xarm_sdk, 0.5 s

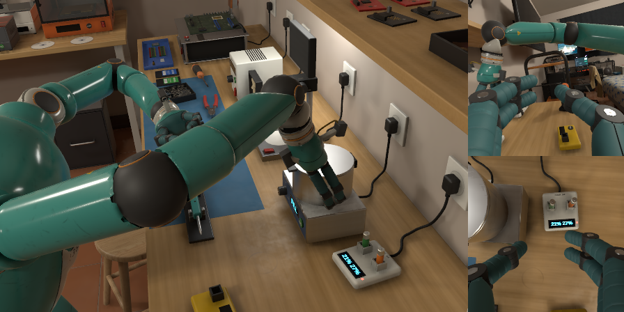R 662 -150 195, 37 4 -93, 12 -99 0, 45, tips 0 -32 146, 12 30 146, -12 30 146. L 413 16 271, 14 -96 23, -96 -20 -22, 21, tips 0 19 145, 12 -18 146, -12 -19 147. Camera 389 -846 747, 12 84 -53, 98 -19 -7
right.set_servo_cartesian([661.7, -150.1, 195.2, 179.9, -21.7, 7.2])
right.set_gripper_position(302)
right.move_thumb(0.0, -31.7, 145.6)
right.move_index(11.5, 30.4, 146.3)
right.move_middle(-11.5, 30.1, 146.3)
left.set_servo_cartesian([412.7, 15.8, 271.4, -43.0, -71.4, 143.1])
left.set_gripper_position(139)
left.move_thumb(0.0, 19.1, 145.1)
left.move_index(11.5, -18.3, 146.4)
left.move_middle(-11.5, -18.9, 146.8)

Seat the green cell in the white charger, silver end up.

finish()
